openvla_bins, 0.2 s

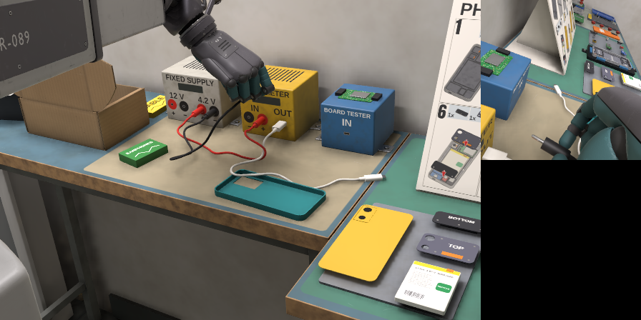R 20 -102 1047, 24 72 65, 75 29 -60, 0, tips 18 37 104, 19 58 104, 7 33 70, -8 29 64, -17 31 57. Base. Camera 505, -8 -88 -46

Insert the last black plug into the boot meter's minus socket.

110 141 150 127 106 117 1 128 128 128 128 128 128 128 128 128 128 128 128 128 128 128 128 128 128
